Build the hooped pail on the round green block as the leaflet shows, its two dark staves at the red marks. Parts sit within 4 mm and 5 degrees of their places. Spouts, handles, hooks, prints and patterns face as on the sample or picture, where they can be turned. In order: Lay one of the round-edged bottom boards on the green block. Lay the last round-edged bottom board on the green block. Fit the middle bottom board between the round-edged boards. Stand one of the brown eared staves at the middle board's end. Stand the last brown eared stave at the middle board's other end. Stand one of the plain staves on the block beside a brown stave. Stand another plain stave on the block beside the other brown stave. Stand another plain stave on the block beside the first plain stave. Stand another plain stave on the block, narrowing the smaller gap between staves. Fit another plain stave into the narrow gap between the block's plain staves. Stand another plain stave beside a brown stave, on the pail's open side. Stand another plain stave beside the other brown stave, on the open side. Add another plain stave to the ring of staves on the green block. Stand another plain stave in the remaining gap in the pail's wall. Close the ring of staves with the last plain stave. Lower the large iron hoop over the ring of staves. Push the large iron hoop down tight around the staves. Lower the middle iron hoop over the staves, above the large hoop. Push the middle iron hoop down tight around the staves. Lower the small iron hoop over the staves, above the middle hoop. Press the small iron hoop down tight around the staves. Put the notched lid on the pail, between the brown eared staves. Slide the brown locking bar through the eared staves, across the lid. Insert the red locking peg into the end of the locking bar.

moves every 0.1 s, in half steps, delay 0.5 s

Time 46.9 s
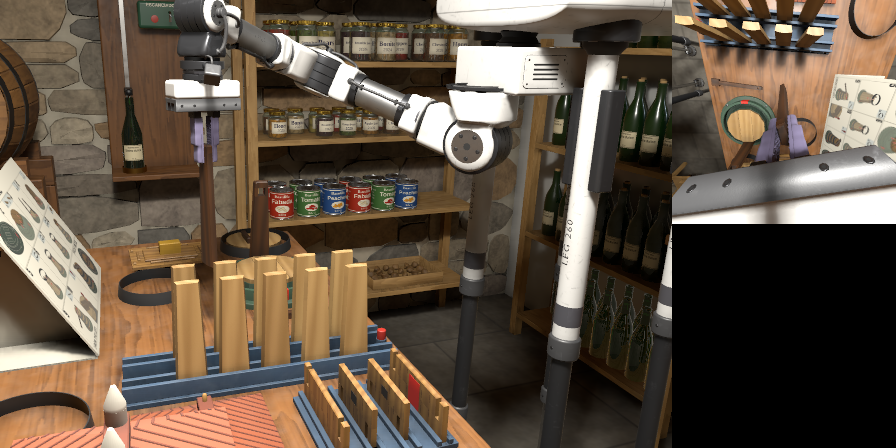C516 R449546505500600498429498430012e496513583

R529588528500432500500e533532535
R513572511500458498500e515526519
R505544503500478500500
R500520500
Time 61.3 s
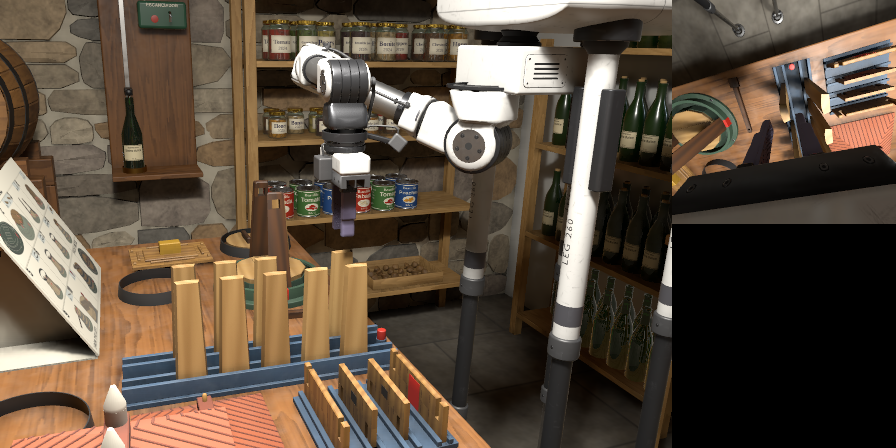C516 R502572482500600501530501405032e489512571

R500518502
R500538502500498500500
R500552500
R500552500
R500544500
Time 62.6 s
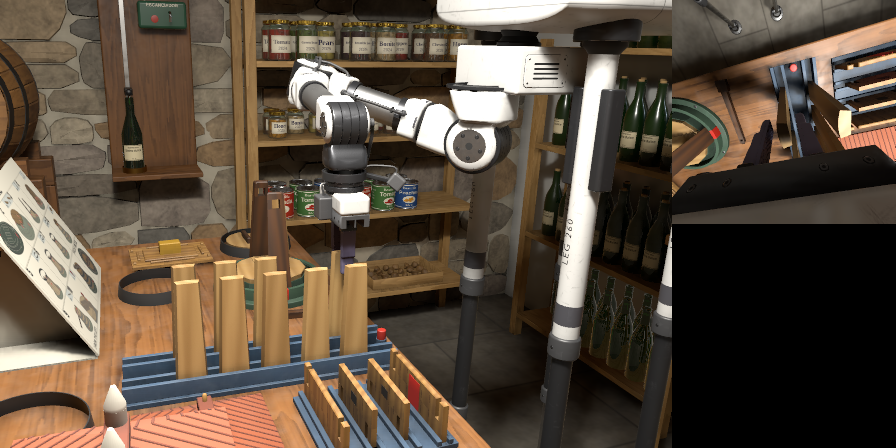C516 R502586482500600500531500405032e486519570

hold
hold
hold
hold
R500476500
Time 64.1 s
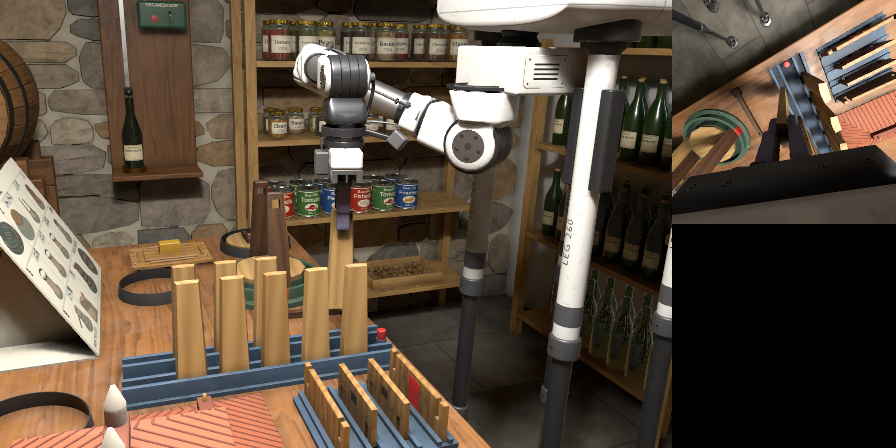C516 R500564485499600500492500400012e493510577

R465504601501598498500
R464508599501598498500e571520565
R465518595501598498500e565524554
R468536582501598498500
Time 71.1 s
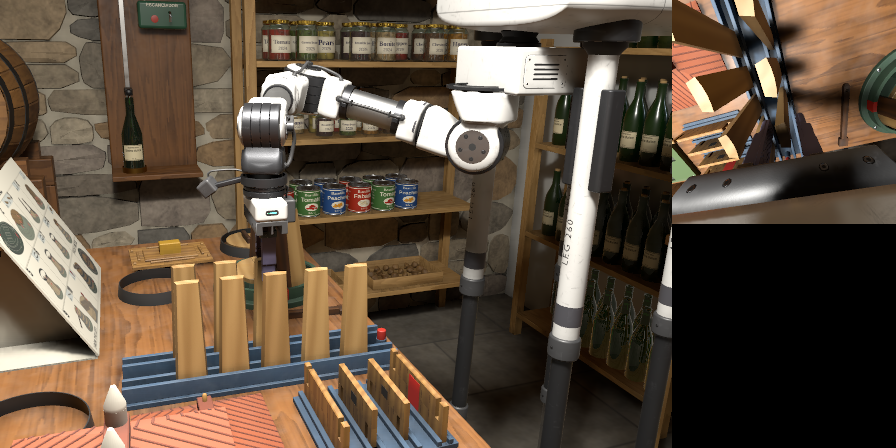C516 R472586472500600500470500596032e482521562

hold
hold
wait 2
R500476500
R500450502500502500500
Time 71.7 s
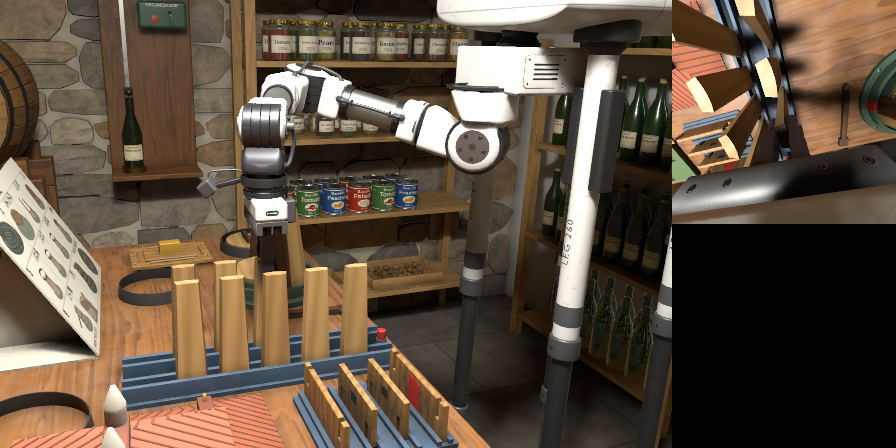C516 R471586472500600500470500596012e482521562

R504426509500508500500
R510418524500516500500
R524432556500524500500
R538458588502530500500
R550484611501534498500e561488607
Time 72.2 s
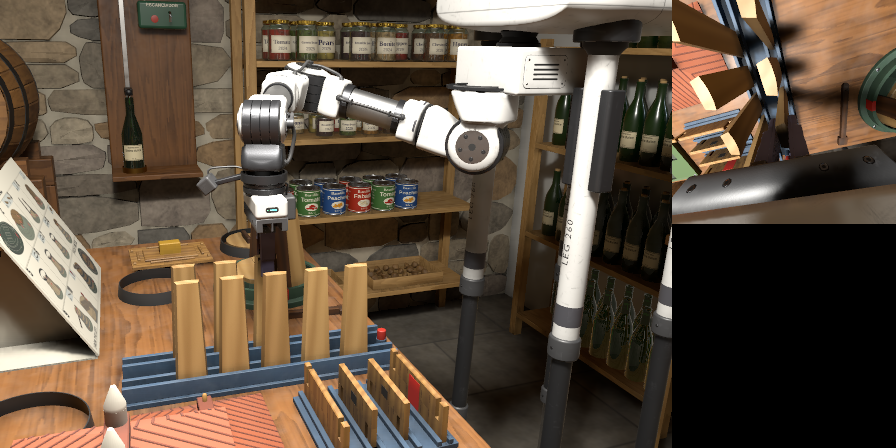C516 R471581472500600500471500596012e483518562

R554496621501534498500e573498614
R555504625501536498500e586502615
R555504625502536500500e597504612
R551504625502536500500
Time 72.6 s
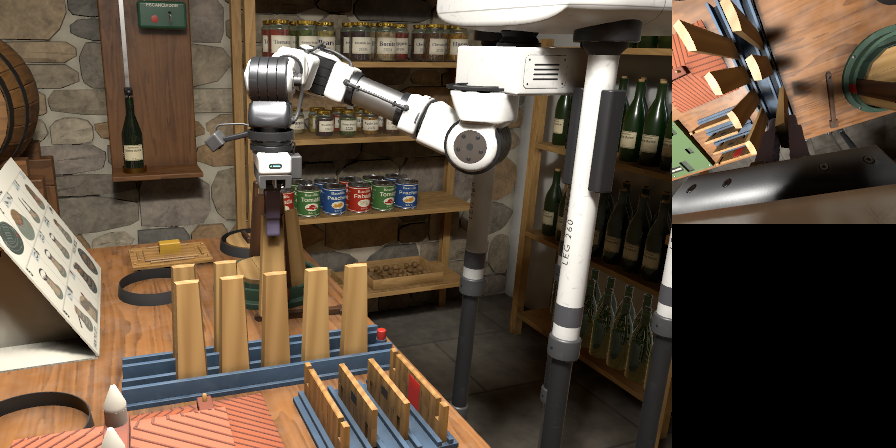C516 R476568482499600500486499599012e490510572

R545504627501534498500
R532504630501536498500
R516504632501536498500
R493502633502536500500
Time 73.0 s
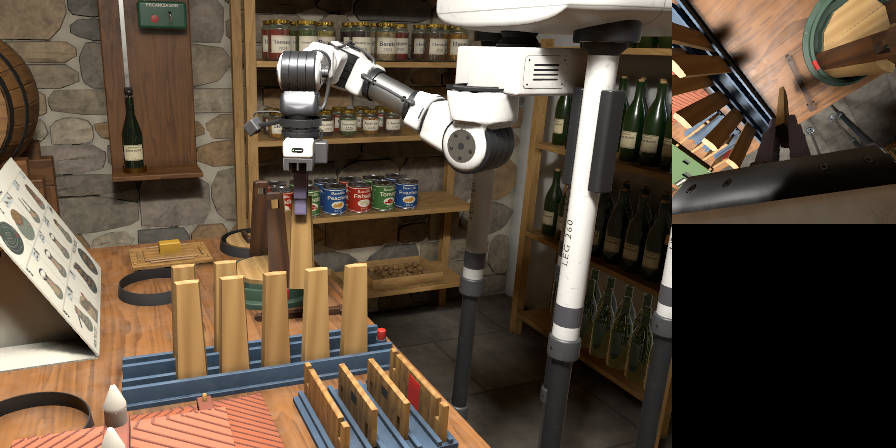C516 R487568507500600501511499599012e507510595

R474504632502534500500
R455504628504532499500e575526527
R442506619502530500500
R445520594502528500500
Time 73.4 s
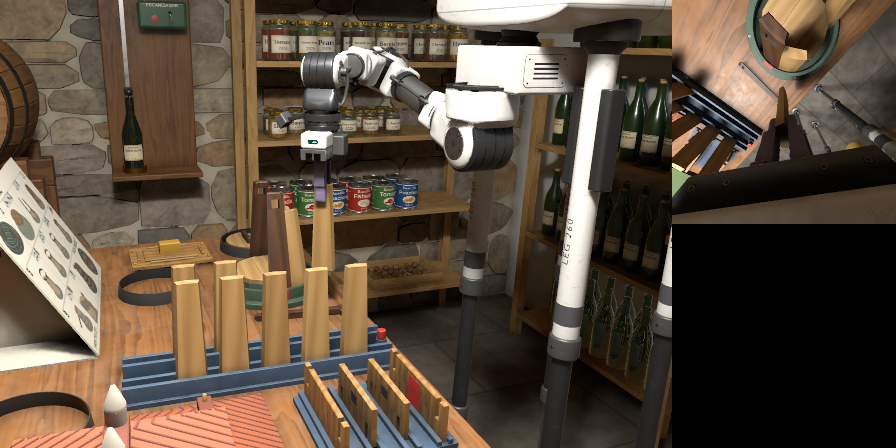C516 R493569533501600502535498594012e533514613

R457534568502524501500
R476540537502514501500
R489534515502506501500
hold
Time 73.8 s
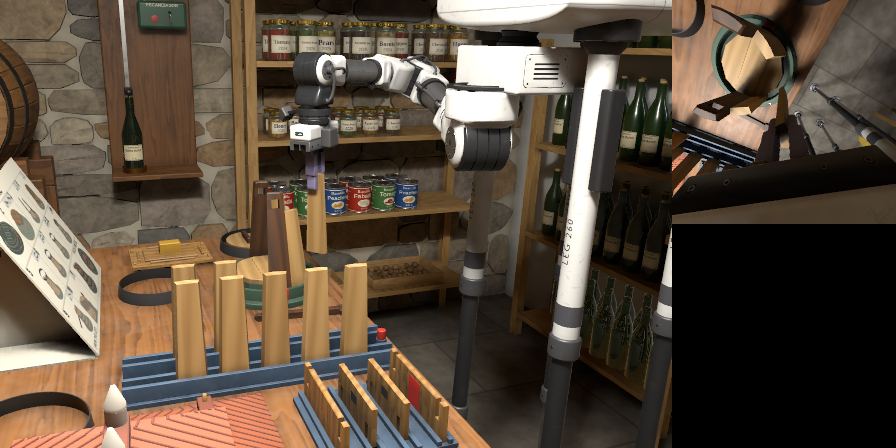C516 R486569558502600502555497583012e549519620

R500506498
hold
hold
hold
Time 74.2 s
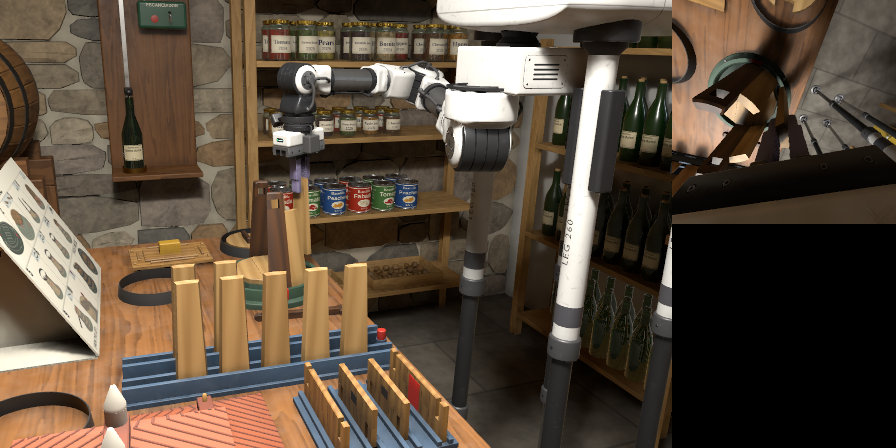C516 R480576568502600503565496576012e551522621

R492502494500500498500
R484504485
R484514485501502498500
R489524488503500497500
R491530490507500494500
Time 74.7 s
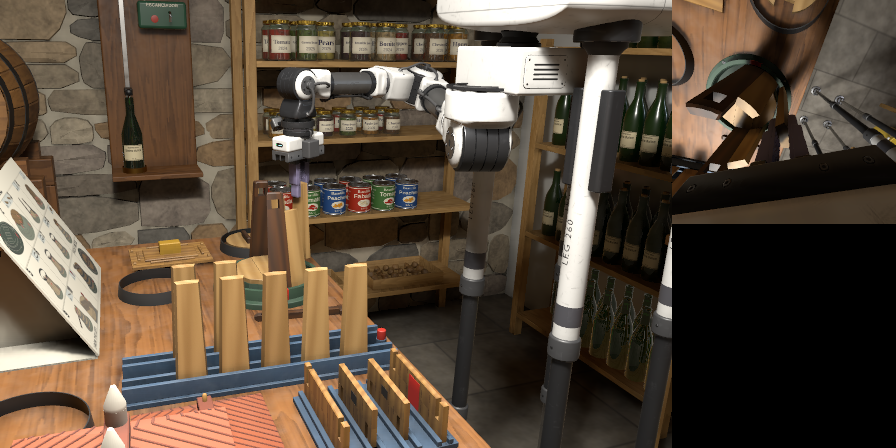C516 R480577567502600503565496576012e551523621

R491530490508500492500
R491526490509500494500
R492518492507500494500
R495508495505500497500
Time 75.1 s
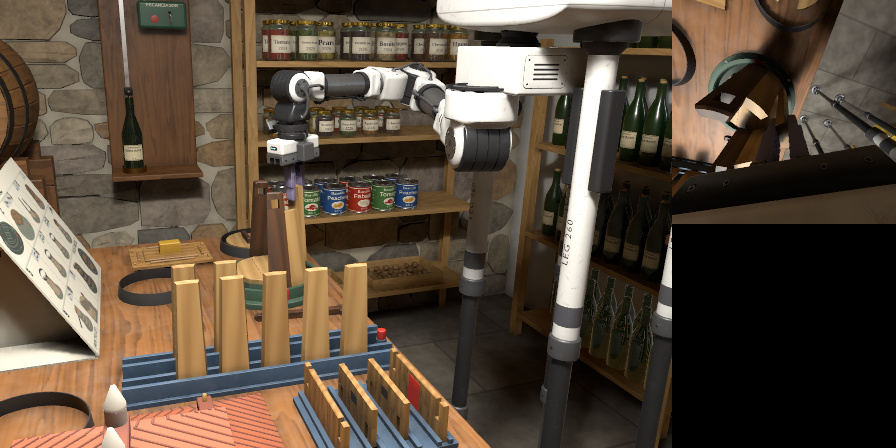C516 R478579565504600504565494576012e545523620

hold
R500502500
hold
hold
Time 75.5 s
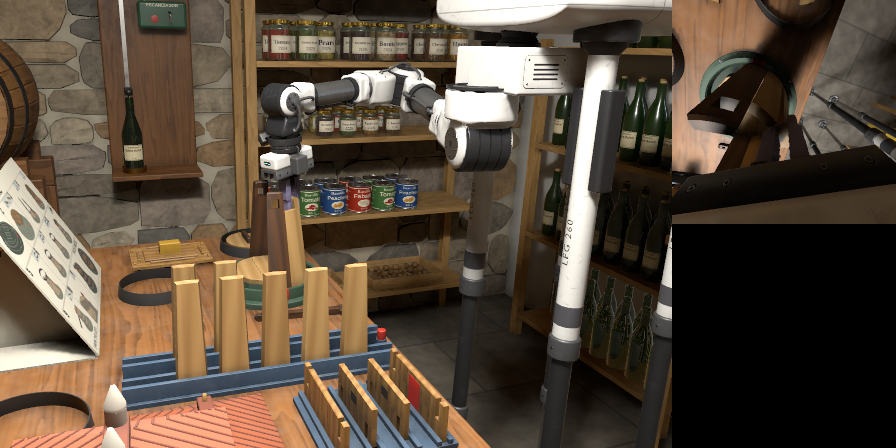C516 R476585563508599510564487575012e538522618

R500502500500500500512
hold
hold
hold
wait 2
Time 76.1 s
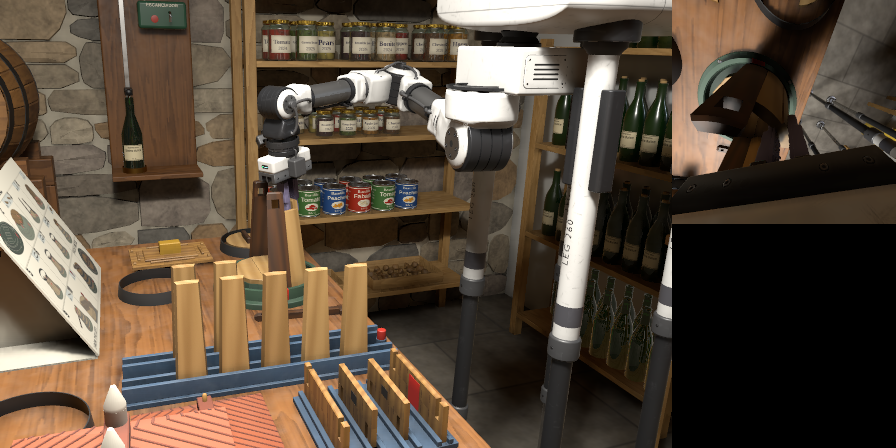C516 R475585563509599511564486575012e537522617

R500488498
R497468497
R496438493500496498500
R494410491498492499500
R491402473496484499508
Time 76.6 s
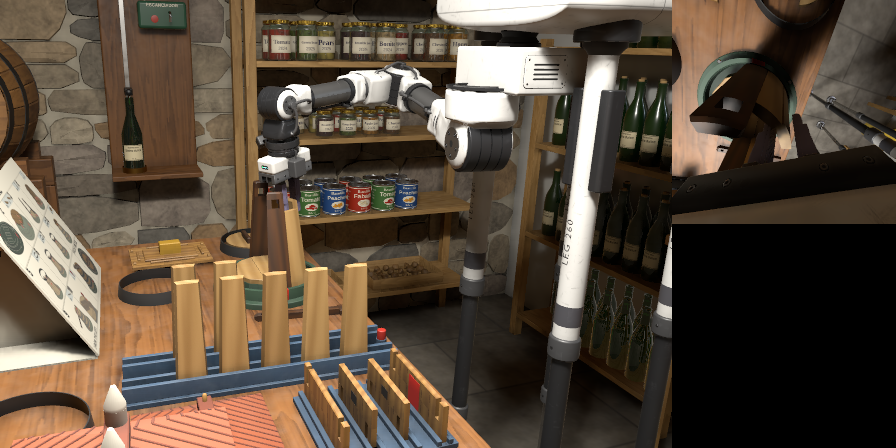C516 R475585563509599511564486575024e537522617

R489412447494474501500
R484440415494466499500e441482469
R478472392494464499500e418496460
R474498377494464499500
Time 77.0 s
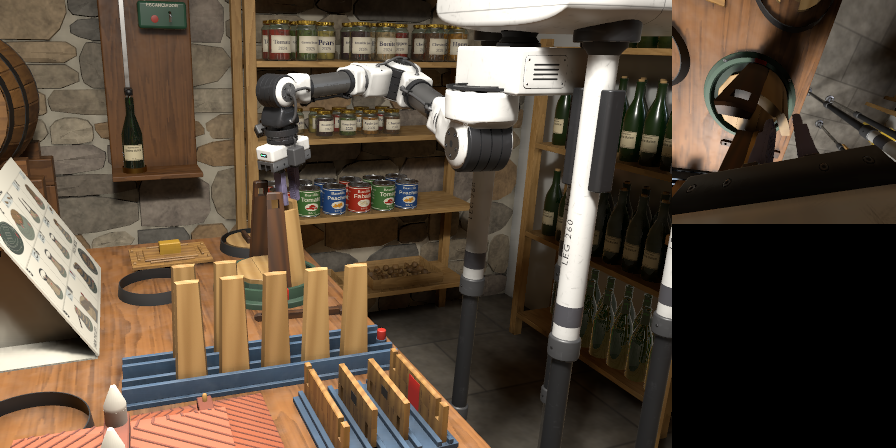C516 R475574561510599511562486577024e537517616

R475512372494464501500
R478514374494466501500
R478516376492466502500
R476516374492466502500
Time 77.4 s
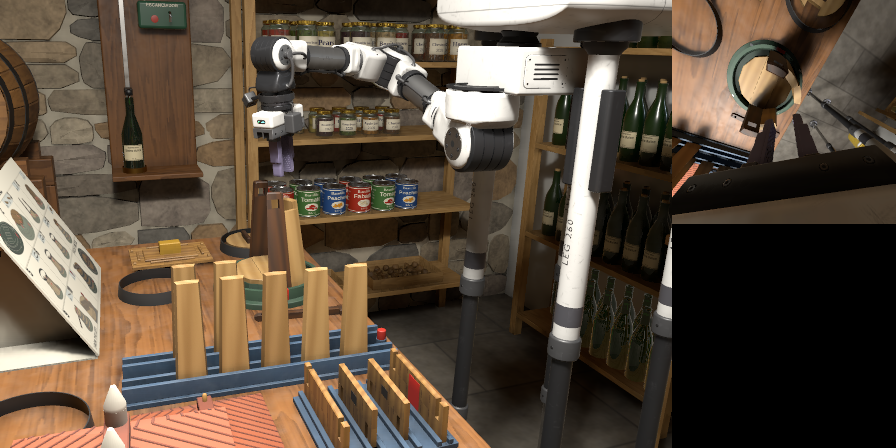C516 R472561546507599508545489589032e526512610

R476516374494466501500
R476514374495466503500
R476514376495466503500
R476516376495466503500
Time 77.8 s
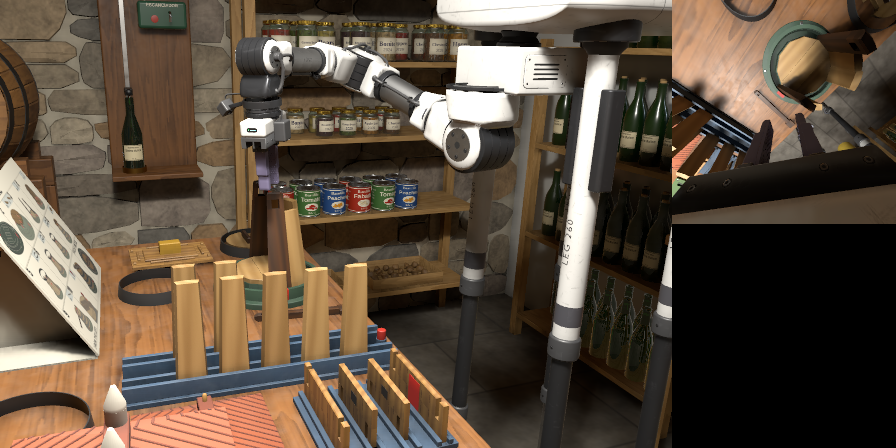C516 R467563521505600506522493597032e507513596

R476516376495466503500
R478514384495468503500
R481514404495472503500
R486516433497480503500
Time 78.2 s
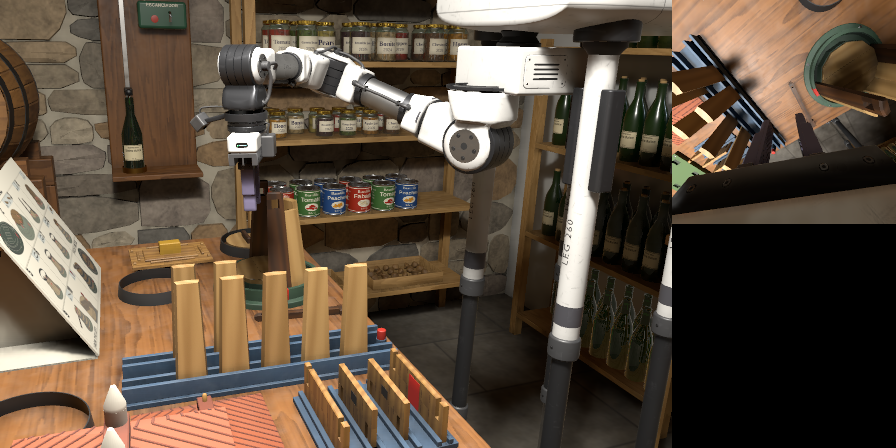C516 R462566495503600503498497600032e492514578

R492522467499488502500
R495518489
R498510499
hold
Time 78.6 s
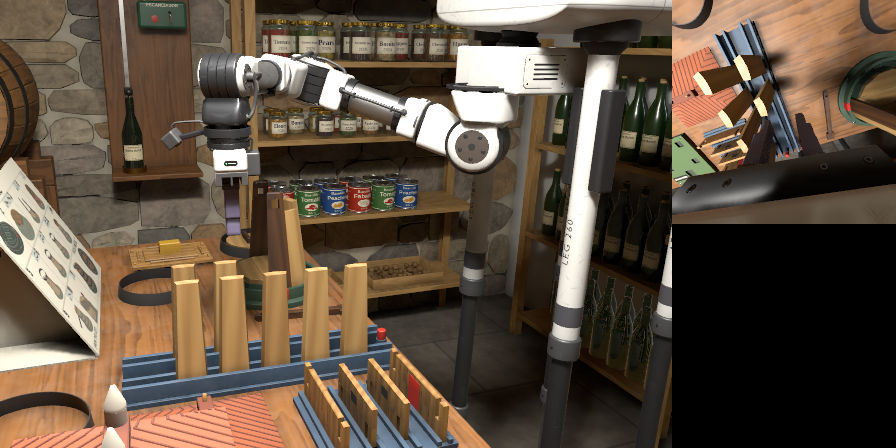C516 R458569472501600501475500597032e482517558

hold
hold
hold
R500518500
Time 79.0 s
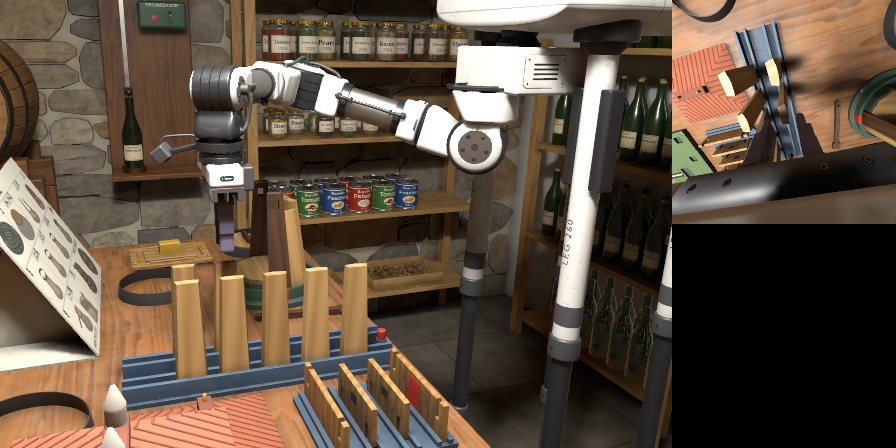C516 R457572467500600500470500595032e481519554

R500536500e495524505
R500552500
R500554500
R502544500
R500530502
R500516500499500502500
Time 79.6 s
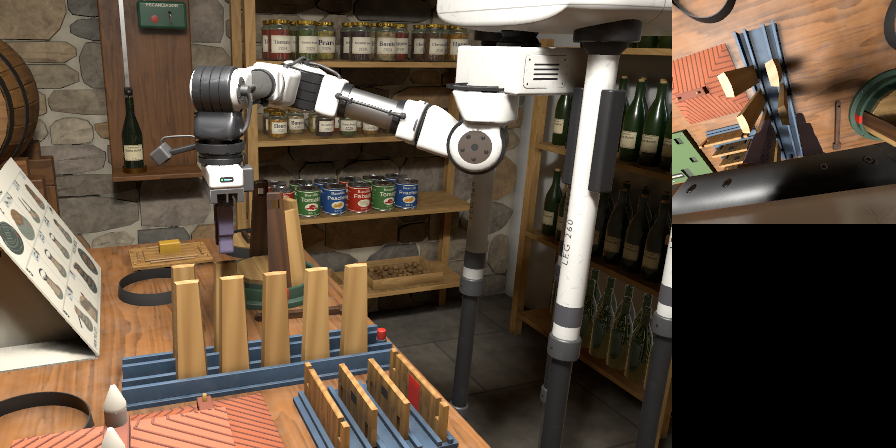C516 R457574467500600500470500595032e480521555

hold
hold
R500498500500500500468
hold
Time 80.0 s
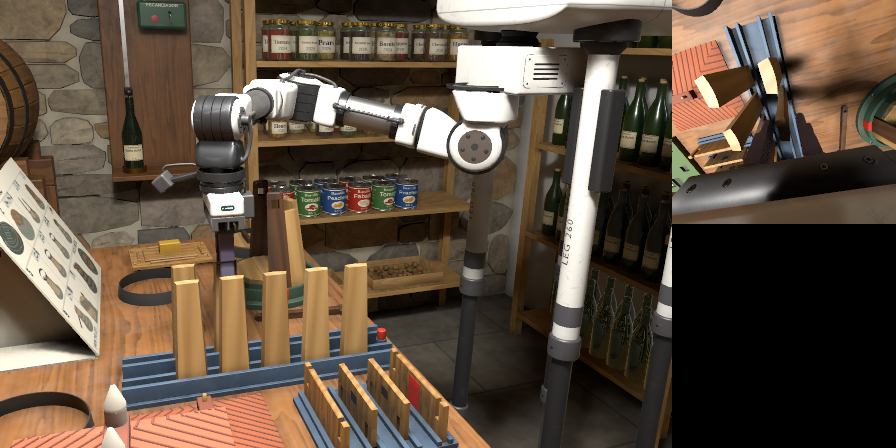C516 R457584467500600500470500595032e479526555

R500500500
hold
hold
hold
hold
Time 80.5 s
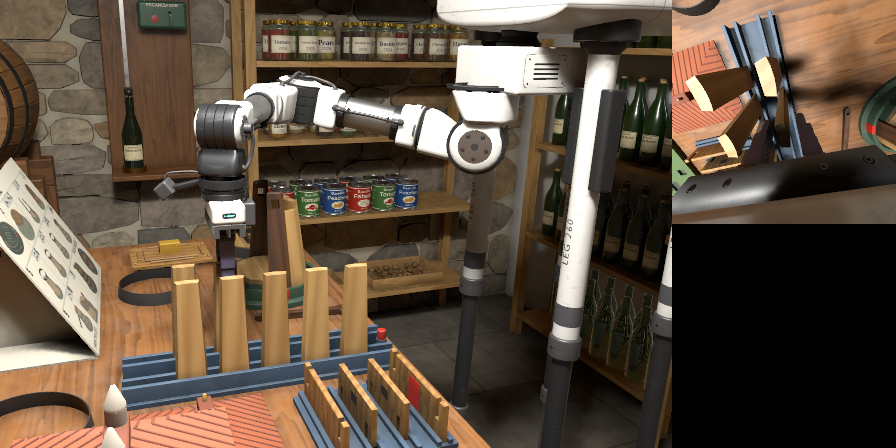C516 R457585467499600499470500595032e479526555

hold
R500480500
R500456502
R506438507500506500500
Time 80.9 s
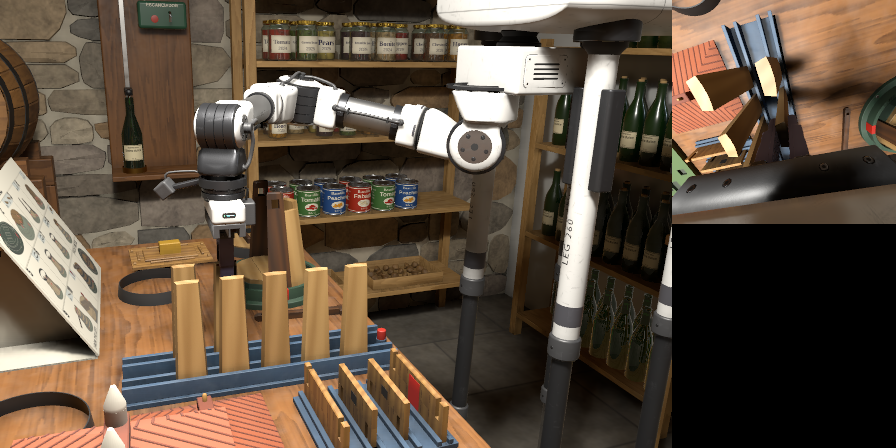C516 R457585467499600499470500595012e479526555

R516438517500516500500
R541452542500536498500
R563466565501558498500
R576474584501574498500
R578476594501582498500
R576476601501584496500e562482604
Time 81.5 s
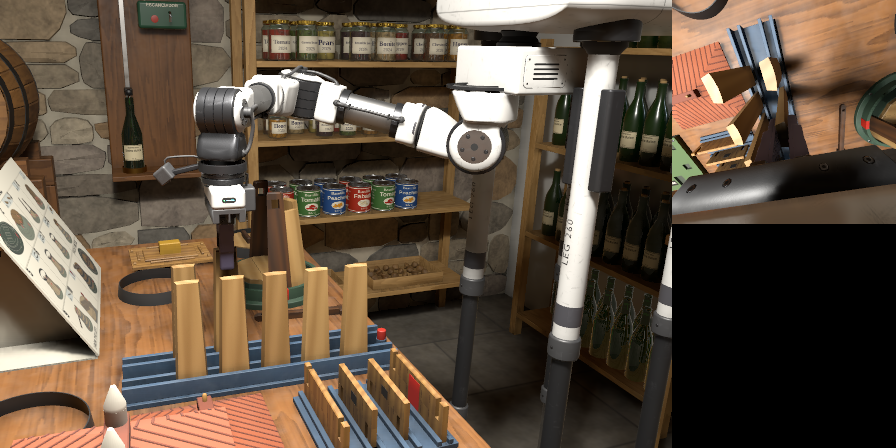C516 R457577468499600499473500596012e481520557

R569476607501586496500e564504604
R558476611501588496500e579500604
R549474616501590498500e599482602
R539474620501588498500e614476596
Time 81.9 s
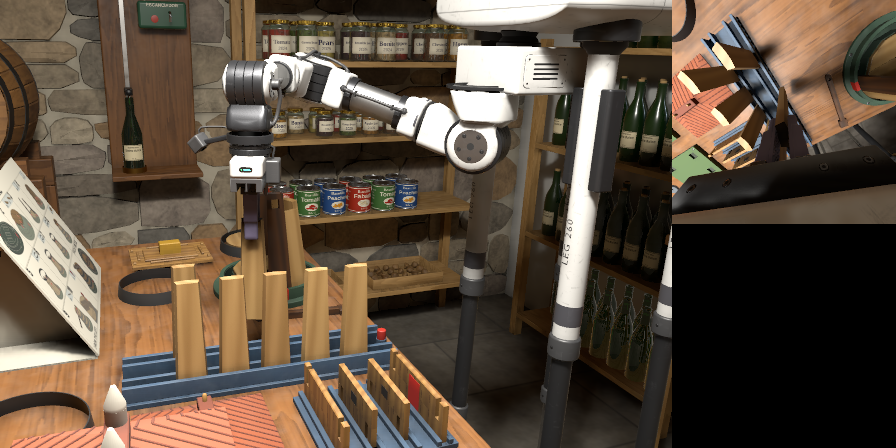C516 R470570482499600500514500599012e490512573

R530474622503588497500e622478588
R516478626503586497500
R507486624503584497500
R501512613501574498500
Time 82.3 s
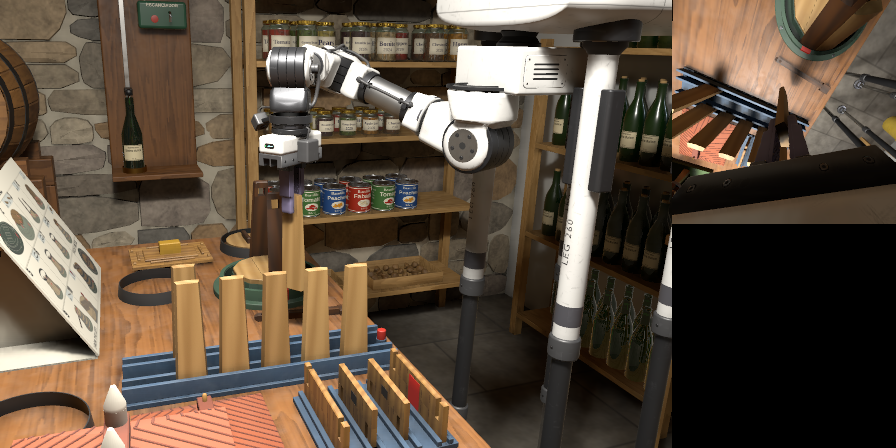C516 R483565504501600500568499574012e506511594

R500542595501560498500
R499566562502540500500
R500576533502522500500e519530518
R501562512
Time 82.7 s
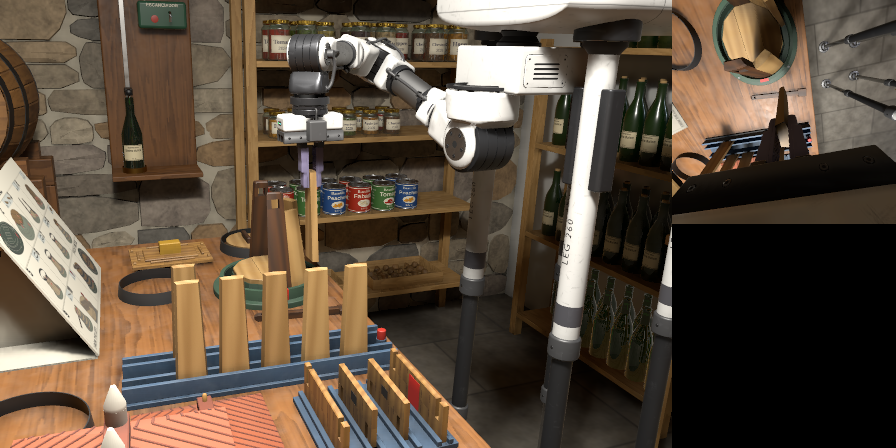C516 R488560528502600500598498522012e531507610

R499540504500502500500
R500516500
hold
hold
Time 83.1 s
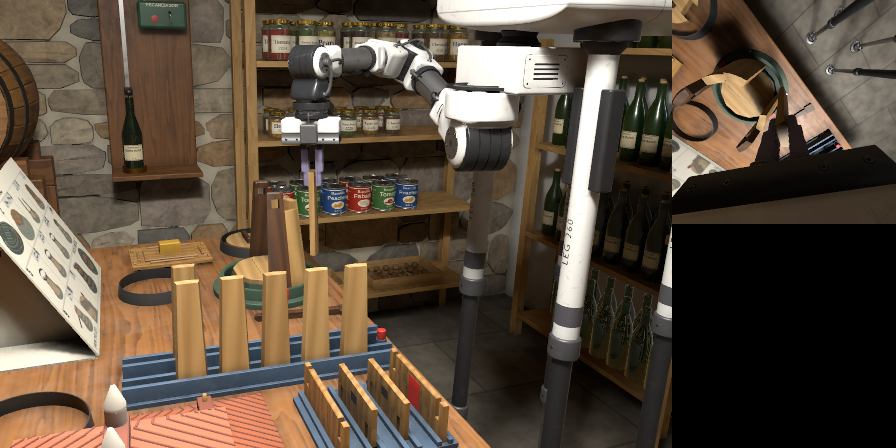C516 R488569545503600500599497484012e543511616

R500500500
hold
hold
R488500501
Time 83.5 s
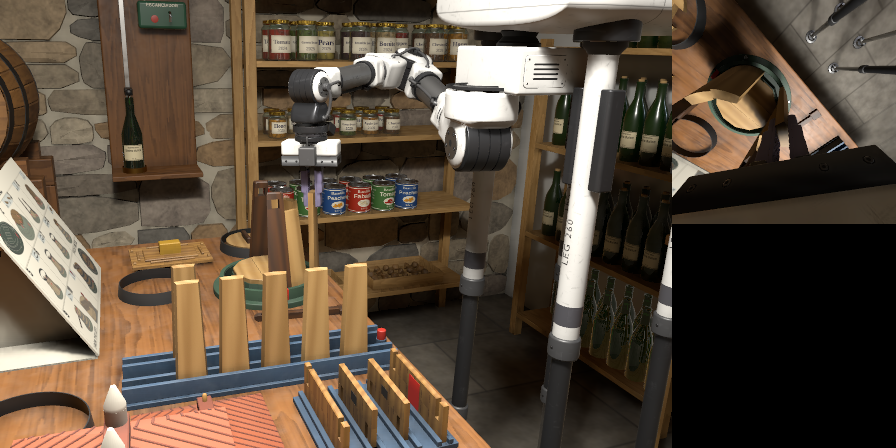C516 R488577546503600500598497482012e543513616

R478502503501500498500
R476512504501500496500
R484522504499500496500
R488530503498500492500
R488530503498500490500
R486526501499500488500
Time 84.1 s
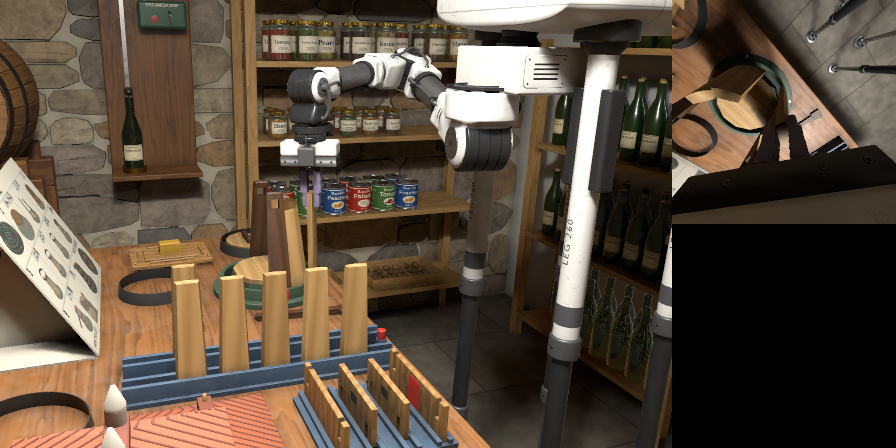C516 R486577546504600500598496482012e541513616

R488520503500500490500
R492510502
hold
hold
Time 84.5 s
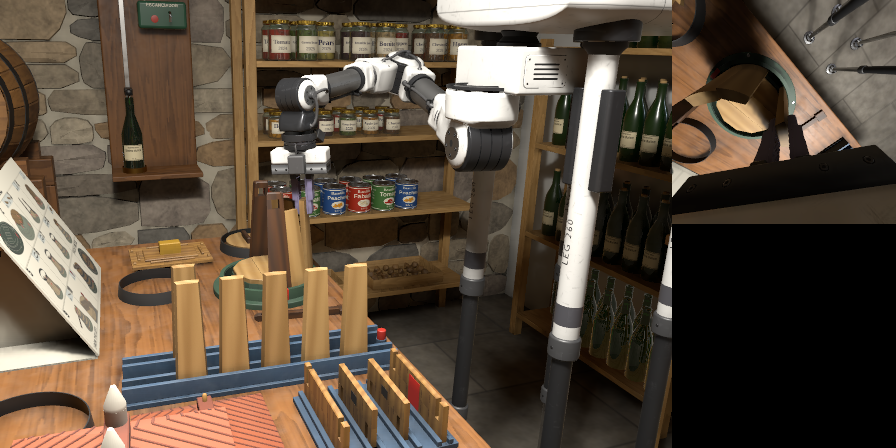C516 R483582547509600499598491482012e536516615

R500500500500500500512
hold
hold
hold
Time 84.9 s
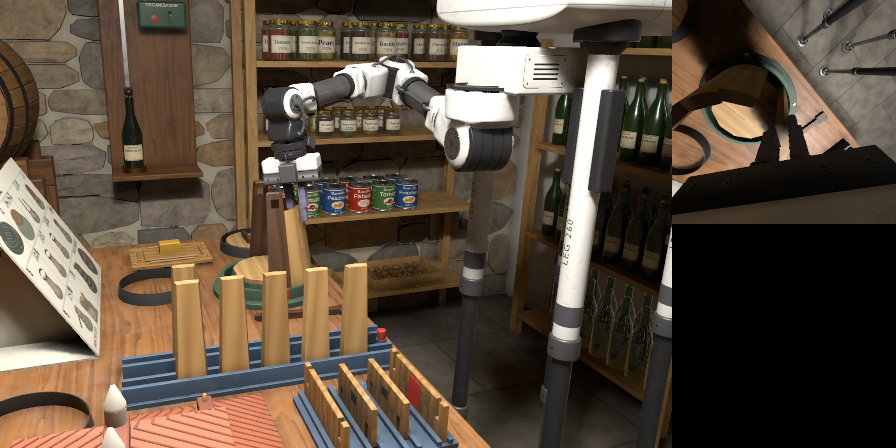C516 R481585547514599499597486482012e533517615

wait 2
R500498500
R496478499
R494452499498498500500
R492422500498488500500
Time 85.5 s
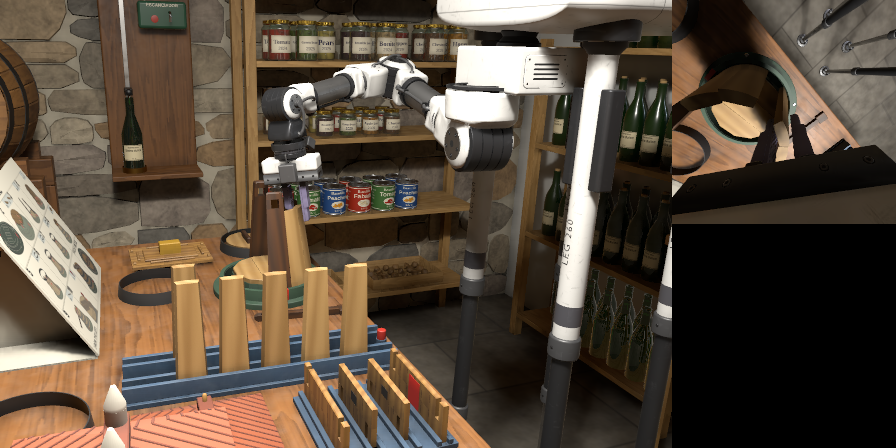C516 R481585547514599499597486482024e533517615

R493402496497476503508e502474491
R486394475495456503500e479478482
R476402450493438504500e452484473
R462432421493426506500e420494458
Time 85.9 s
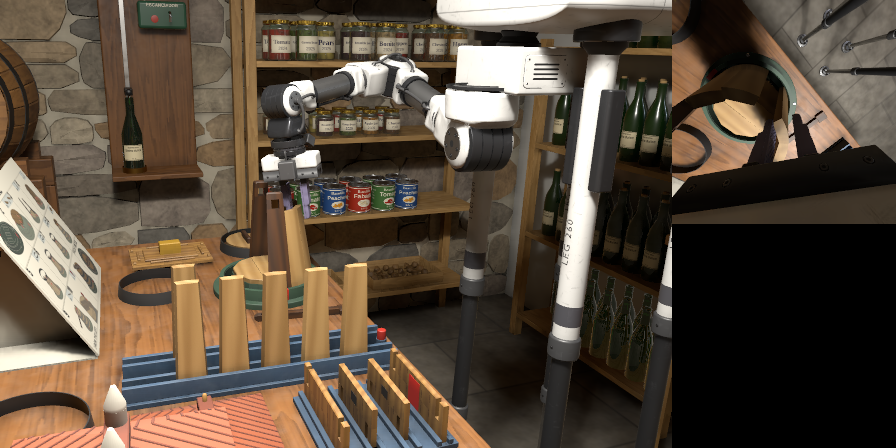C516 R481580547514599499598486483024e534515614

R453466398493422506500
R449498385493424506500
R447516383493428506500
R447524383493432506500
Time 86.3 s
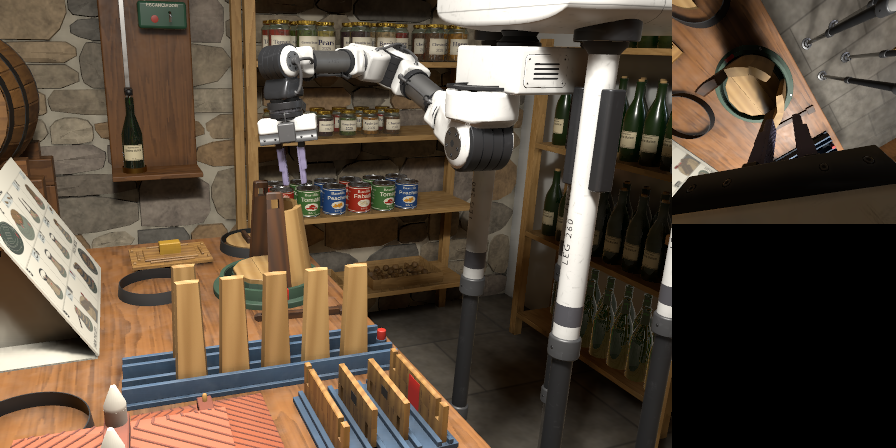C516 R478560542512599499599488511031e530511611

R447526383495432505500
R447526383495432505500
R447526383496430507500
R447526385496430507500
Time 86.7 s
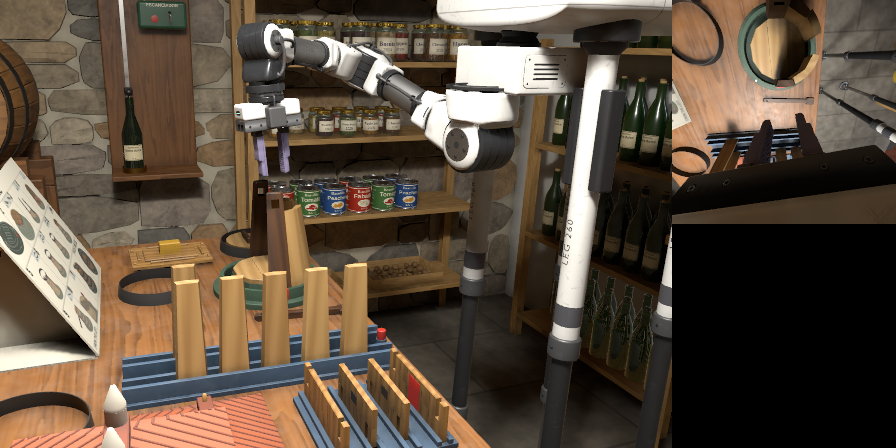C516 R468557521508600500580493560032e509512598

R447526383498432507500
R447528383498432507500
R448526387498432507500
R454524402499440504500
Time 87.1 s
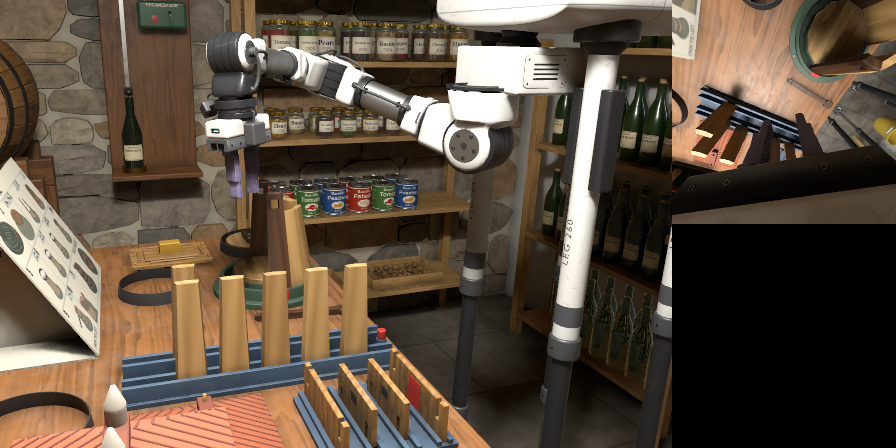C516 R457562497506600500543498590032e491517579

R462524421499450504500
R476526452499466504500
R489524480499482504500
R497516497
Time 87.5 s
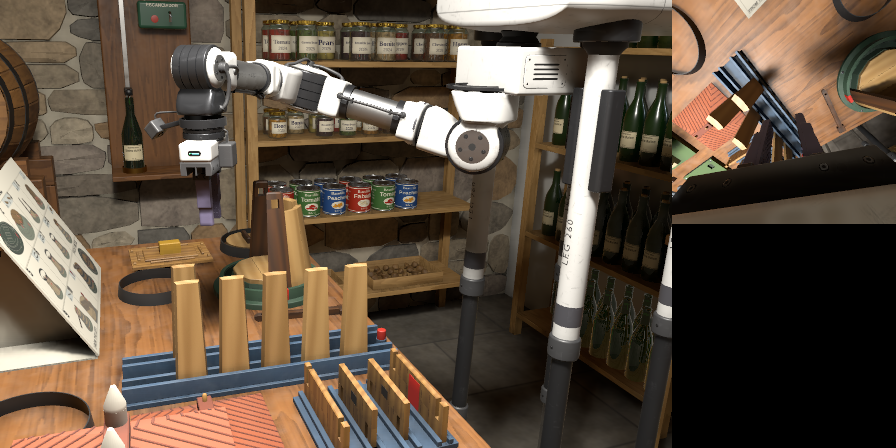C516 R447567474502600500496500600032e481521556

hold
R498502500500500500500
hold
R500500500
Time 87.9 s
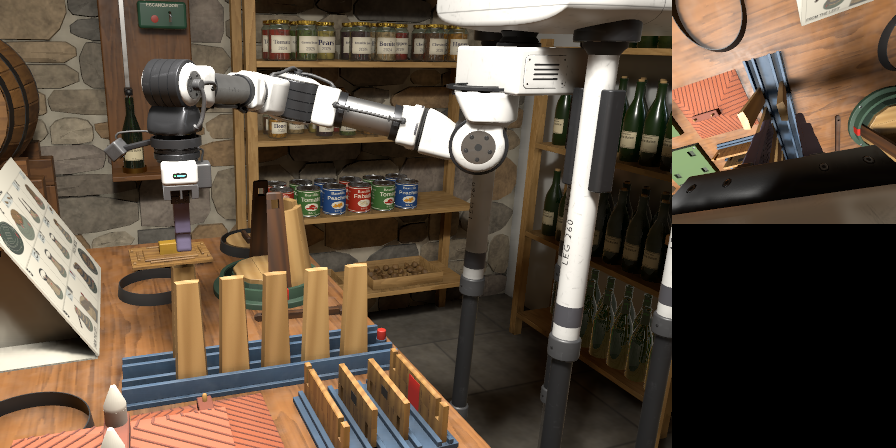C516 R442571463500600501470499595032e478524545

hold
hold
hold
R500518500
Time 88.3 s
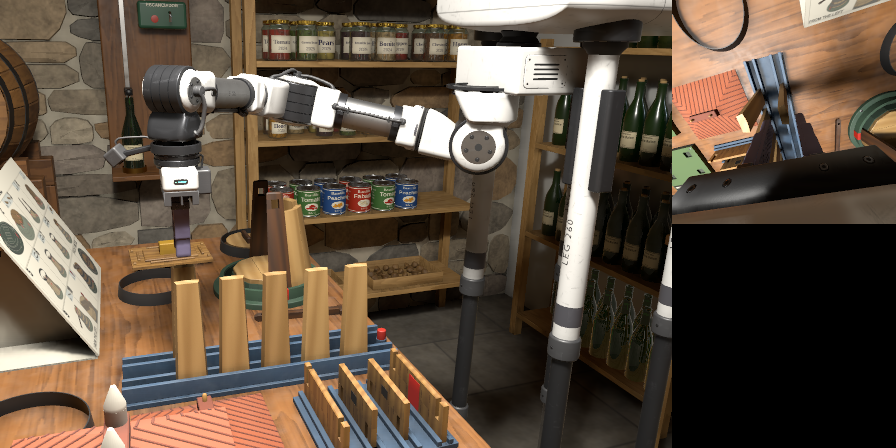C516 R442572463500600500470499595032e478525545

R500536500498500500500
R498552500
R498554500
R500546500e497528505
R500530500e496524501
R500516500e498514499
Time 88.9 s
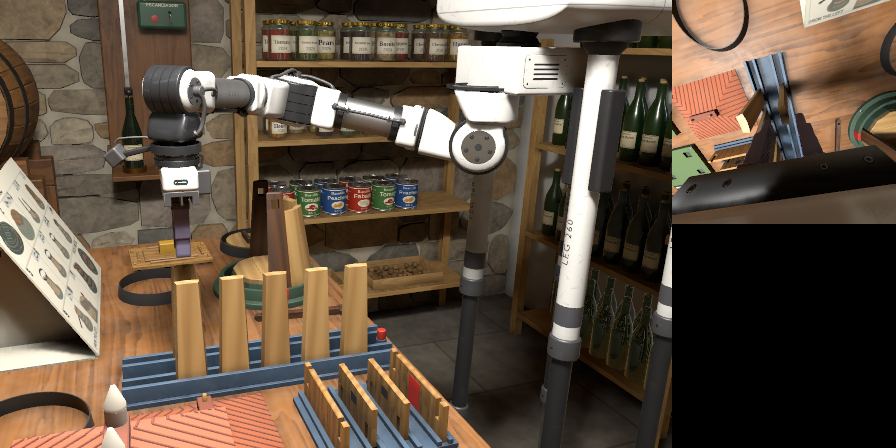C516 R442574462500600500470500595032e477527545

hold
hold
R500498500500500500468
hold
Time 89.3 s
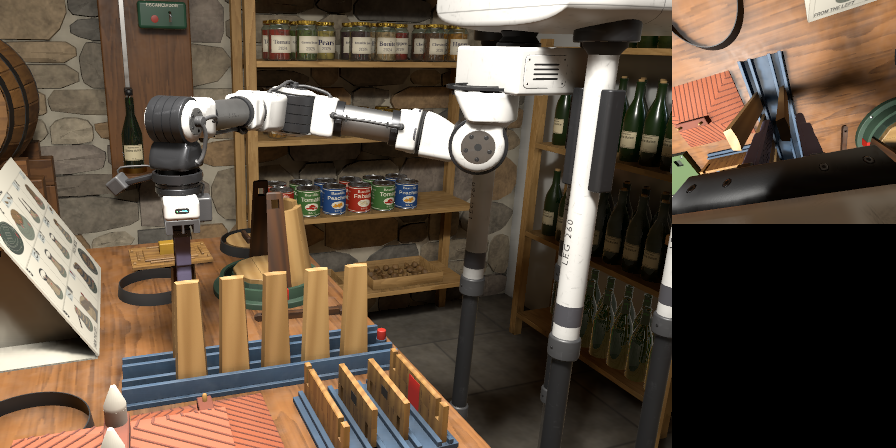C516 R441584462499600500470500595032e477532546

hold
hold
hold
hold
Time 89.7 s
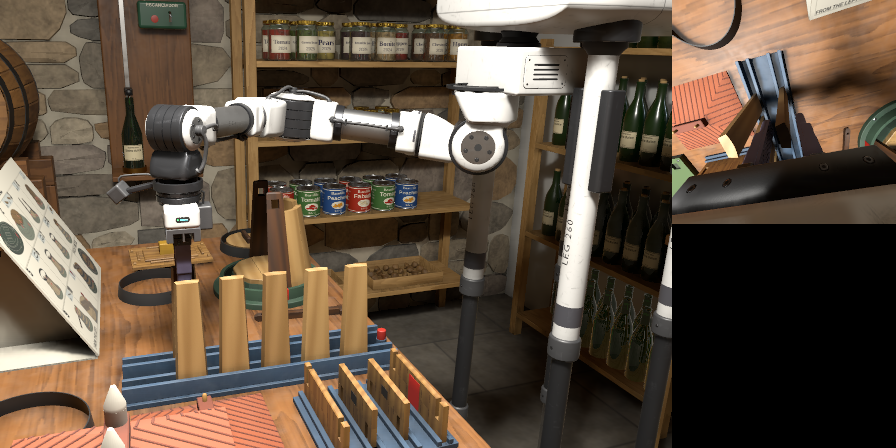C516 R441585462499600500470500595032e477532546

hold
hold
R500476500
R500450500500502500500
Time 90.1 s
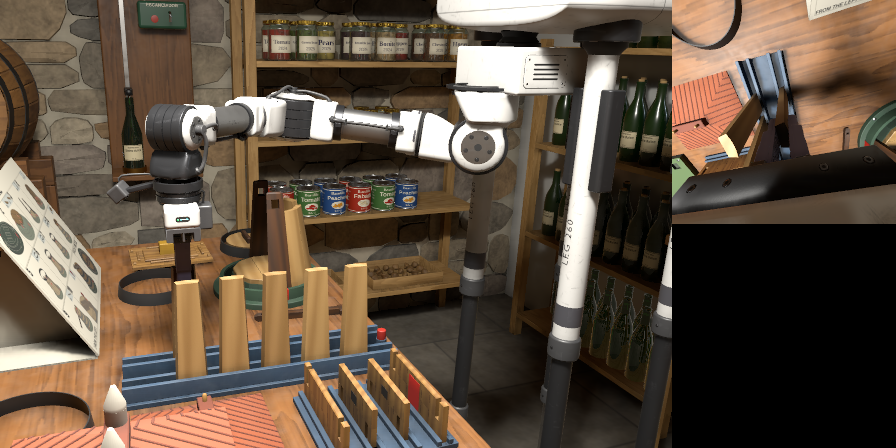C516 R441585462500600500470500595012e477532546

R505418503500510500500
R513400513500518500500
R531394534500528500500
R553404555500534498500
R572426575501538498500
R581448589501540498500
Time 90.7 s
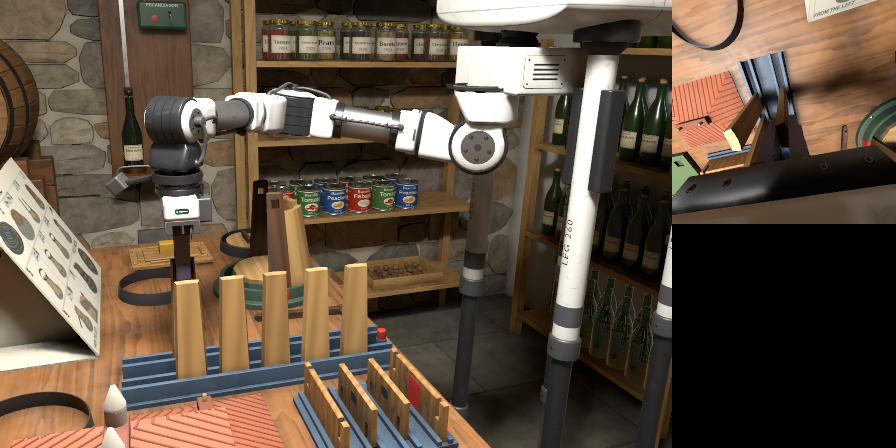C516 R441579463499600500471500596012e477528546

R584462599501540498500
R583464603501540498500
R578464609501540498500e563482606
R571464613501542498500
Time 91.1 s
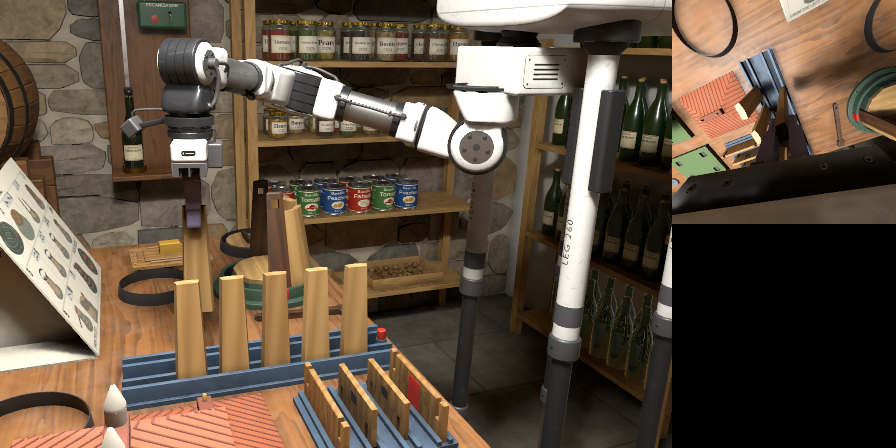C516 R449559470499600499491501600012e482517556

R563466616501542496500
R558464620501542498500
R548464622501542498500
R541464626501542498500e601500585
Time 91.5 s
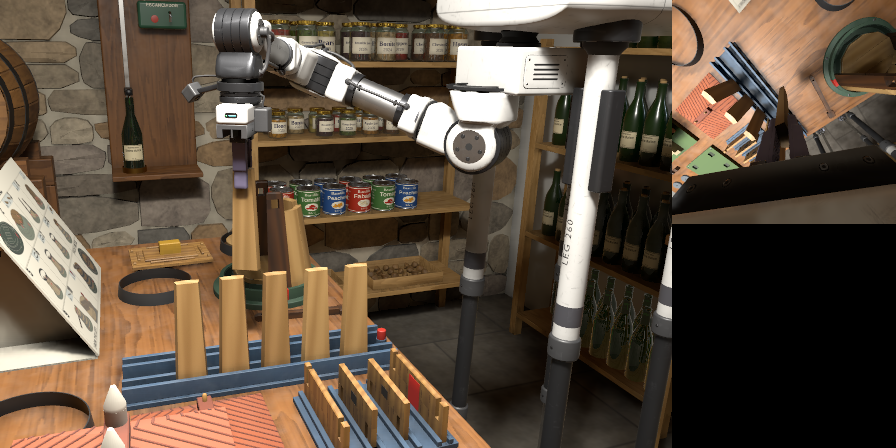C516 R466551490500600500518500598012e493511578

R533466628501540498500
R528468631501540498500e625486566
R521484629501542498500e627486556
R517508621502544500500
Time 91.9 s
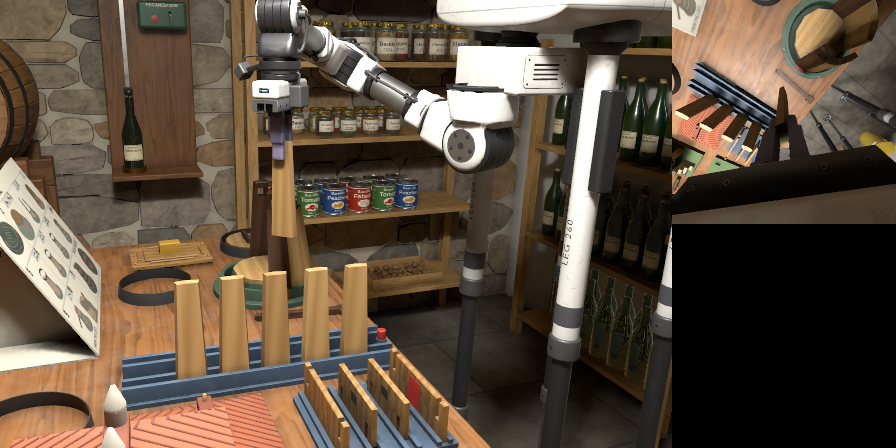C516 R478544514500600501546499589012e511509598

R513554596502542500500
R508594566502540500500
R504622534502534500500
R501628514502528500500
